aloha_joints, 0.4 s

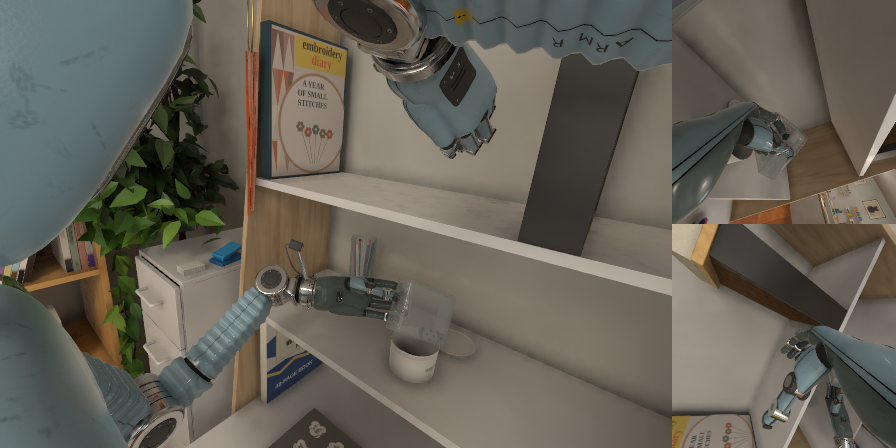R joints 116 64 -56 124 -114 85 7, 461 10 523, 51 86 6, 79 -45 -42, 108, tips 16 23 126, 25 155 127, 7 155 127, -11 156 122, -28 156 103. L joints 23 17 7 101 85 -62 57, 542 54 183, -24 -95 21, -93 28 21, 0, tips 20 -84 125, 25 -100 125, 5 -96 122, -11 -109 123, -27 -112 106. Torso joints 587. Camera 67 -189 478, 73 62 -29, 66 -75 6
[0.400, 0.294, 0.127, 1.759, 1.478, -1.081, 0.997, 0.00, 0.020, -0.084, 0.125, 0.025, -0.100, 0.125, 0.005, -0.096, 0.122, -0.011, -0.109, 0.123, -0.027, -0.112, 0.106, 2.028, 1.114, -0.970, 2.160, -1.996, 1.482, 0.114, 1.00, 0.016, 0.023, 0.126, 0.025, 0.155, 0.127, 0.007, 0.155, 0.127, -0.011, 0.156, 0.122, -0.028, 0.156, 0.103, 0.587]

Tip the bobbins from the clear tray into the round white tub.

[0.384, 0.239, 0.188, 1.646, 1.637, -1.096, 0.903, 0.00, 0.021, -0.102, 0.116, 0.023, -0.088, 0.121, 0.005, -0.089, 0.119, -0.011, -0.109, 0.122, -0.027, -0.112, 0.106, 2.028, 1.115, -0.970, 2.161, -1.996, 1.482, 0.115, 1.00, 0.016, 0.023, 0.126, 0.025, 0.155, 0.127, 0.007, 0.155, 0.127, -0.011, 0.156, 0.122, -0.028, 0.156, 0.103, 0.587]
